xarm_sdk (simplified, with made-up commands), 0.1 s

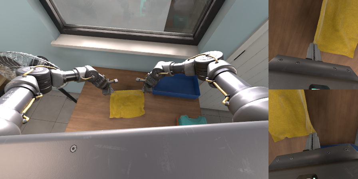R 526 -102 89, 13 22 -97, 99 0 14, 2. L 526 149 89, 14 -22 -96, -99 0 -15, 2. Base. Camera 115 -3 856, 48 -3 -88, -6 -100 0
right.set_servo_cartesian([526.2, -101.5, 88.7, 171.9, -12.7, 91.7])
right.set_gripper_position(15)
left.set_servo_cartesian([526.3, 149.2, 88.7, -171.3, -12.8, -91.7])
left.set_gripper_position(15)
base.move(0.0, 0.0, 0.0)

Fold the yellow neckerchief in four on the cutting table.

right.set_servo_cartesian([507.4, -100.2, 93.6, 172.0, -11.7, 91.7])
right.set_gripper_position(0)
left.set_servo_cartesian([507.6, 150.1, 93.6, -171.8, -11.8, -91.6])
left.set_gripper_position(0)
